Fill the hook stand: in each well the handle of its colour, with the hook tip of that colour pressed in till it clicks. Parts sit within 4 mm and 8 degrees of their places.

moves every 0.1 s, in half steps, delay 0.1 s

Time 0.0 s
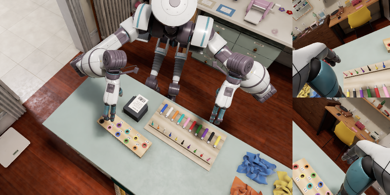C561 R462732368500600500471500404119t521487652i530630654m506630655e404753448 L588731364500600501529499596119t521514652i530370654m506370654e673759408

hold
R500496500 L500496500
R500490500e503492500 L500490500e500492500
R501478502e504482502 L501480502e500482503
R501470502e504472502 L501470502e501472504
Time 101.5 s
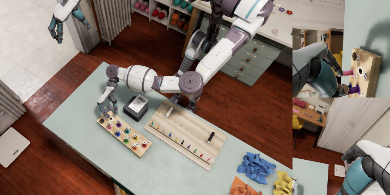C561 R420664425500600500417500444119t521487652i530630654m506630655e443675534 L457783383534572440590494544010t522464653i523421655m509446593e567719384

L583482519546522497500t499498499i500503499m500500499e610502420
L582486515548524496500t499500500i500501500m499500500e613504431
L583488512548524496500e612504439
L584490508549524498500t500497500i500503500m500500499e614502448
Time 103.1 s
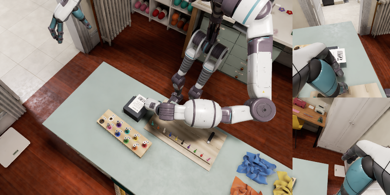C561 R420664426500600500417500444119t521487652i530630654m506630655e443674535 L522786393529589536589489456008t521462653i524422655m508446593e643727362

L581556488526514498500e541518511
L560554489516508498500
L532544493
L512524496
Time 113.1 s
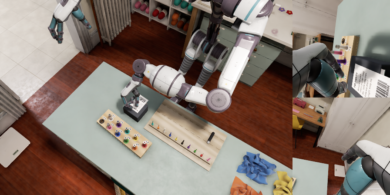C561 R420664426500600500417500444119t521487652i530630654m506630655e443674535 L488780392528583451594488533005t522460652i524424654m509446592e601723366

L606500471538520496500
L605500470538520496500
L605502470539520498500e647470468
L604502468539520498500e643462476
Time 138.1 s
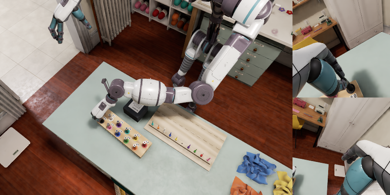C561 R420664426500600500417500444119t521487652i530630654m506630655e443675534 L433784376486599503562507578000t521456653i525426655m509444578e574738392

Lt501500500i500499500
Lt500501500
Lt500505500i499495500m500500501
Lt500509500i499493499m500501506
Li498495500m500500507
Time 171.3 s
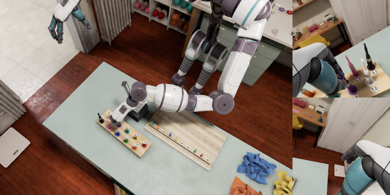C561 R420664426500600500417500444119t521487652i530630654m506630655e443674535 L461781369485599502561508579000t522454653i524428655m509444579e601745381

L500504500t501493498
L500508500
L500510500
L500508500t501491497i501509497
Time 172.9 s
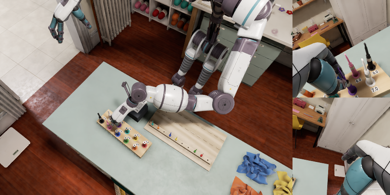C561 R421664426500600500417500444119t521487652i530630654m506630655e443674535 L461782369484599502561508578000t522454653i524428654m509444579e601745381

L502520499
hold
hold
L501518502
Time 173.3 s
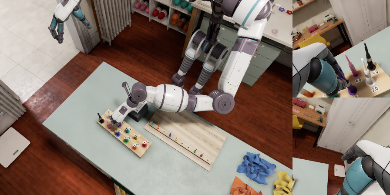C561 R421664426500600500417500444119t521487652i530630654m506630655e443674535 L461782369484599502561508578000t522453652i524428654m509444579e601745381

L501516502
L500516500
hold
hold
hold
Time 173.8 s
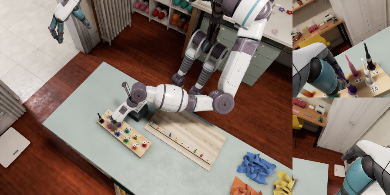C561 R420664426500600500417500444119t521487652i530630654m506630655e443674535 L461782369484599502561508578000t522454652i524428654m509444579e601745381

L500490500t503481493i504520492
L503480500
L506476498t503484495i503517494
L512482496t502491498i501510497
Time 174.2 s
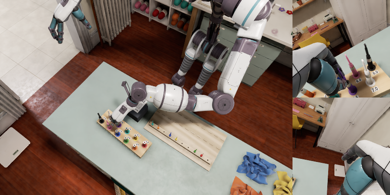C561 R420664426500600500417500444119t521487652i530630654m506630655e443674535 L461779369485599502561508578000t522454653i525428654m509444579e601745380

L510490497t502493498i500508497
hold
Li501508498
hold
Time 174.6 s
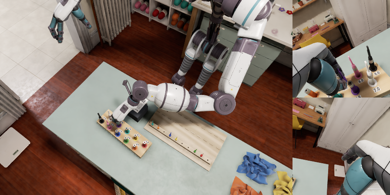C561 R421664426500600500417500444119t521487652i530630654m506630655e443674535 L463777368485599502561508579000t522455653i524428654m509444579e602744380

hold
hold
hold
L498506504505500506500
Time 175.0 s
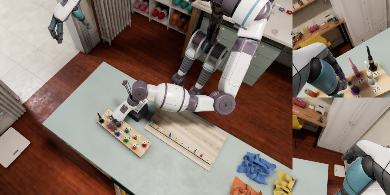C561 R420664426500600500417500444119t521487652i530630654m506630655e443674535 L463777368485599502561508579000t522455653i524428655m509444579e602744380

L492512506510500510500
L494518505509500508500t501492498i501509497
L495516504505500506500t501493498i501508497
L498514501
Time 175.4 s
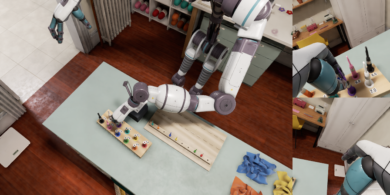C561 R420664426500600500417500444119t521487652i530630654m506630655e443674535 L461779369480598507561507579000t522455653i524428655m509444579e604747381

L500510500501500502500t501492498
L500508500
L500510500
L500510500
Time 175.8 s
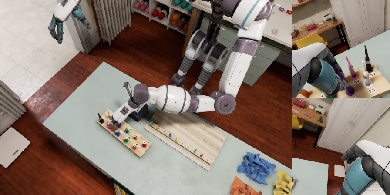C561 R420664426500600500417500444119t521487652i530630654m506630655e443674535 L461782369479597507561507579000t522455653i524428654m509444579e604747382

L500508500
L501506502
hold
hold
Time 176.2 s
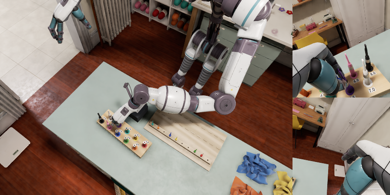C561 R420664426500600500417500444119t521487652i530630654m506630655e443674535 L461782370479597508561507579000t522455653i524428654m509444579e605748382

hold
L499504498t501491497i501508497
L499510498t501489497i502510497
L500514500t501487496i502513496
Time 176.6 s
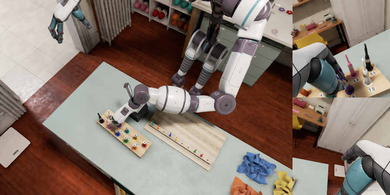C561 R420664426500600500417500444119t521487652i530630654m506630655e443674535 L461783369479597508561507579000t522455653i524428654m509444579e605748382

L500516500t502485495i503515495
L500514500t502483494i503518493
L500514500t502481493i503520492
L498514501t502479492i503522491
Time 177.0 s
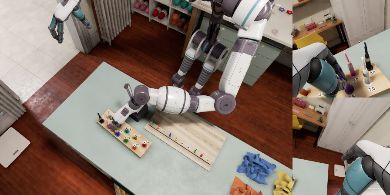C561 R420664426500600500417500444119t521487652i530630654m506630655e443674535 L461784369479597508561507579000t522454653i524429654m509444579e605749383

hold
L500512500
L500510500
L500510500
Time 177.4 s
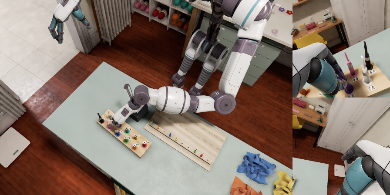C561 R420664426500600500417500444119t521487652i530630654m506630655e443674535 L461785369479597508561507579000t522454653i524429654m509444579e605749383

hold
hold
hold
L499500498t502484495i503516494
Lt501495498i501506498
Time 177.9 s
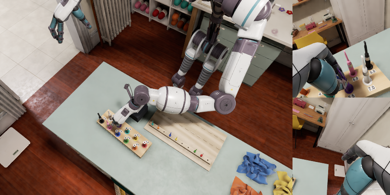C561 R420664426500600500417500444119t521487652i530630654m506630655e443674535 L461785370479597508561507579000t522454653i524429654m509444579e605749383

Lt500501500i500499500
L498502501
hold
Lt500501500i500499500
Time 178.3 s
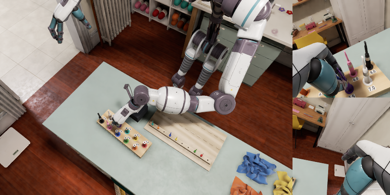C561 R420664426500600500417500444119t521487652i530630654m506630655e443674535 L461785370479597508561507579000t522456653i524427654m509444579e605749383

Lt500503500i499497500
Lt500509500i499493500m500502503
L500500500i499493500m500500505
Li500496500m500501510
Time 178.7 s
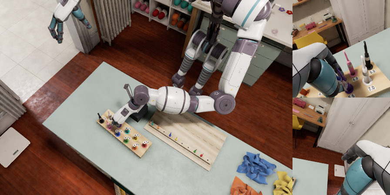C561 R420664426500600500417500444119t521487652i530630654m506630655e443674535 L461785370479597508561507579009t522463653i523420654m509445581e605749383

L502498499i500499500
L510494493m499499505
L521484484m499500503
L542470470m500500503
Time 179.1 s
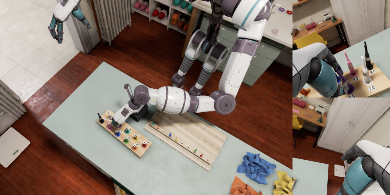C561 R420664426500600500417500444119t521487652i530630654m506630655e443674535 L462784369479597507561507579012t522465653i523419654m509445589e607748382

L566458457
L593462457499500498500m500500502e585482463
L613478464499498496500e602484465
L625494472499496496500e613488474
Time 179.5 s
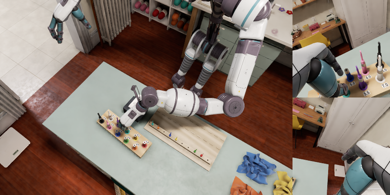C561 R420664426500600500417500444119t521487652i530630654m506630655e443674535 L481776360480598506560508579012t522465653i523419654m509446592e623745375

L627504481500496493500t500496499i500504499e617490481
L630510486498496491500t500500501i500499500e616488487
L630514489497496492500t500498501i500502501e618482493
L631518490497496492500t500495499i500505499m500500499e620476496
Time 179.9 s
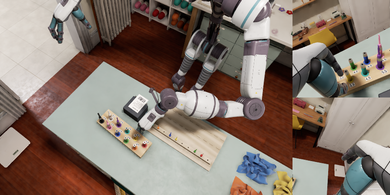C561 R420664426500600500417500444119t521487652i530630654m506630655e443674535 L508778356483599503558507581010t521464653i523420655m508446592e648743372

L628516490498496494500t500499500i500499500m500500501e620470499
L624522491t500499500i500501500m500500501e618466503
L614526494502498496500t500502501i500498501e612462508
L582524495t500501500e582468508
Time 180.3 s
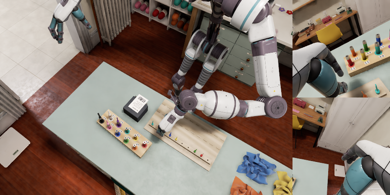C561 R420664426500600500417500444119t521487652i530630654m506630655e443675535 L533781354486599502556507582007t522462653i523422655m508446593e673736373

L549522498
L520518500
L503508500
hold
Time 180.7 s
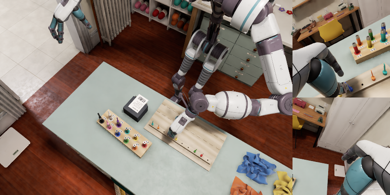C561 R420664426500600500417500444119t521487652i530630654m506630655e443674535 L540784353486599502556506582008t521462653i524421655m508446593e679734374

hold
hold
hold
hold
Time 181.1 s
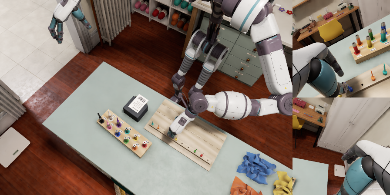C561 R420664426500600500417500444119t521487652i530630654m506630655e443674535 L540784354487599503556506583008t521462653i524421655m508446593e679734374

hold
L500512500
L503524500
L503540500
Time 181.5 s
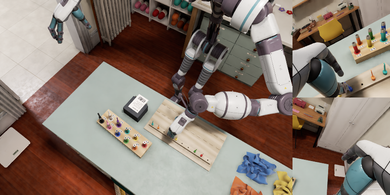C561 R420664426500600500417500444119t521487652i530630654m506630655e443674535 L540787354487599503556505582008t521462653i524421655m508446593e679735374

L500550500
L500556500
L500556500
L500544497
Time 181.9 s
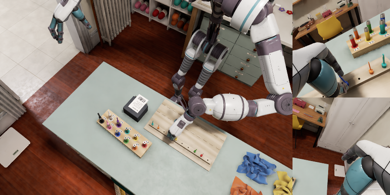C561 R420664426500600500417500444119t521487652i530630654m506630655e443674535 L540799354487599503556505582008t521462653i524421655m508446593e679739377

L500532500t500499500i500502500e498506504
L500516500t500495500i500505500
hold
Lt500496500i501505500
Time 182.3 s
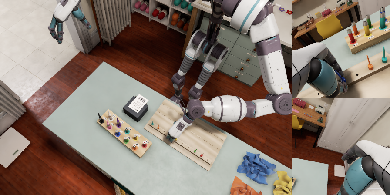C561 R420664426500600500417500444119t521487652i530630654m506630655e443674535 L540802354487599503556505582002t522458653i524426655m508446593e679740378

Lt500496500i501505500
Lt500499500i500501500
L500502500t500495498i500506498m500500498
Lt501489496i502512496m500501496
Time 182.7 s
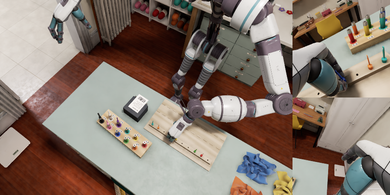C561 R420664426500600500417500444119t521487652i530630654m506630655e443674535 L540802354487599503556505582000t522457653i524428655m508446592e679740378

Lt502484495i503516494
L500492500t502484495i503516494m500500496
L500480500t502483495i503516494m500500496
L496466501m500500496
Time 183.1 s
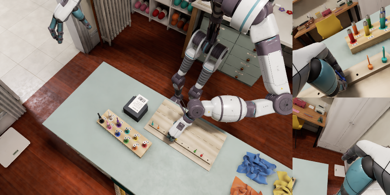C561 R420664426500600500417500444119t521487652i530630654m506630655e443674535 L540800354487599503556506583000t522456653i525429655m509446587e679739378

L488456501t502483494i502517494m500500496
L466450501499502498500t502483494m500500496
L433448501m500500496
L403450501500502500500m500500496
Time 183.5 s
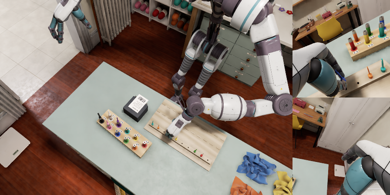C561 R421664426500600500417500444119t521487652i530630654m506630655e443674535 L530789354487599502557506582000t521455653i524429655m509446582e672740375

L387456501500502500500e389520484
L382462500500504500500m500499498
L380464499
L379468500500504500500
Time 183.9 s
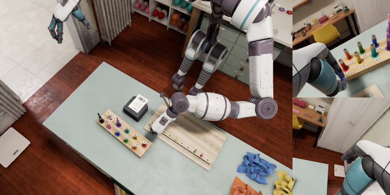C561 R420664426500600500417500444119t521487652i530630654m506630655e443674535 L509782354487599503559505581000t521455653i524429655m509445579e647743373

L378472498498504501500
L376476497498504501500e380494501
L376482497498504501500e380488504
L379484497
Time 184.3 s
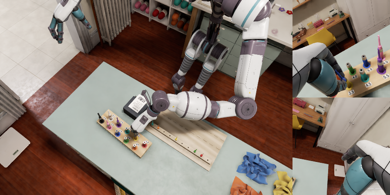C561 R420664426500600500417500444119t521487652i530630654m506630655e443674535 L480777353488599503562505578000t521455653i524429655m509445579e621743373

L384492496
L403500499
L434508503
L466510506498500501500
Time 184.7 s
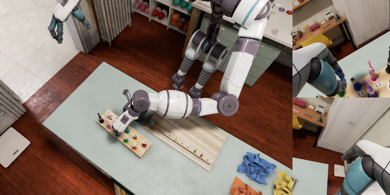C561 R420664426500600500417500444119t521487652i530630654m506630655e443674535 L463777354488599503562505578000t521455653i524429655m509445579e601740377

L488506501
hold
L502500499500500503500
hold
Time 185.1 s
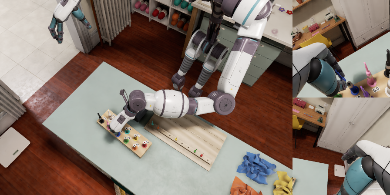C561 R420664426500600500417500444119t521487652i530630654m506630655e443674535 L461777354487599503562506578000t521455653i524429655m509445579e600741378

hold
Lt504483494m500499499
hold
hold
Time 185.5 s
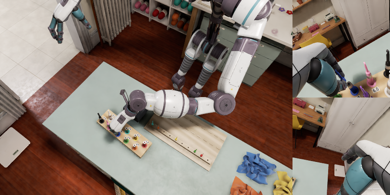C561 R420664426500600500417500444119t521487652i530630654m506630655e443674535 L461777354487599503562506578000t522455653i524429655m509444578e600741378

L497506502t503490497i502511496
L494510505t502494499i501507498
L494516505501500502500
L497514502t501493498
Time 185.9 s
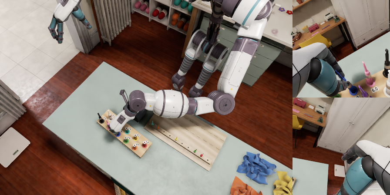C561 R420664426500600500417500444119t521487652i530630654m506630655e443674535 L460780355486599503562506578000t522457653i524428655m509444578e600742379

L500514500t501492498
L500510500
L500508500i501509497
L500508500t501491497
